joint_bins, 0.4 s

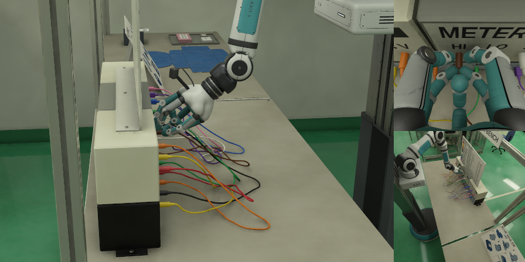R joints -29 62 106 -144 39 -46, 650 218 178, 76 0 -65, -53 -59 -61, 20, tips 0 -24 147, 24 -7 146, 4 8 144, 13 -17 93, -10 -2 145. Torso joints 970. Base. Camera 755 1674 716, -12 -93 -35, -99 13 0

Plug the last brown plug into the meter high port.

127 129 129 127 129 129 27 128 128 128 128 128 128 128 128 128 128 128 128 128 128 128 128 128 128 128
